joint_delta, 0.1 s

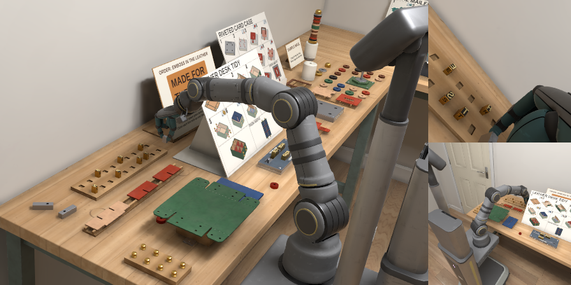R joints 21 25 4 84 5 33 -19, 592 -149 93, 1 -10 -99, 100 -6 2, 3, tips 13 27 104, 13 49 105, 5 37 55. Torso joints 404. Base. Camera -196 1185 887, 38 -80 -46, -87 -48 12

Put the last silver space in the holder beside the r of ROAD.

R514343494657512502500497t501511497i501489496m500500499 B500500500
